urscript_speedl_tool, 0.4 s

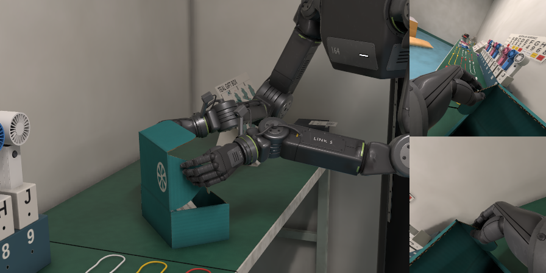R -131 388 1528, -57 32 -76, -80 0 60, 0, tips 13 32 104, 18 43 104, 4 42 105, -10 42 102, -23 51 92. L -43 387 1311, -94 31 15, 16 1 99, 0, tips 13 -33 104, 18 -44 105, 3 -43 105, -11 -44 101, -23 -51 91. Base. Camera 1369, 0 24 97, 100 1 0

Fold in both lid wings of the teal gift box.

speedl(in_tool([-0.072, -0.049, -0.049, 0.05, 0.01, -0.01]), a=5) # right
rq_move(255) # right
set_thumb([-0.001, 0.000, 0.003]) # right
set_index([0.000, 0.000, 0.000]) # right
set_middle([0.000, 0.000, 0.000]) # right
set_ring([0.000, 0.000, 0.000]) # right
set_little([0.000, 0.000, 0.000]) # right
speedl(in_tool([-0.071, 0.048, -0.050, -0.06, 0.00, 0.03]), a=5) # left
rq_move(254) # left
set_thumb([-0.003, 0.000, 0.003]) # left
set_index([0.000, 0.000, 0.000]) # left
set_middle([0.000, 0.000, 0.000]) # left
set_ring([0.000, 0.000, 0.000]) # left
set_little([0.000, 0.000, 0.000]) # left
set_base([0.000, 0.000, 0.000])
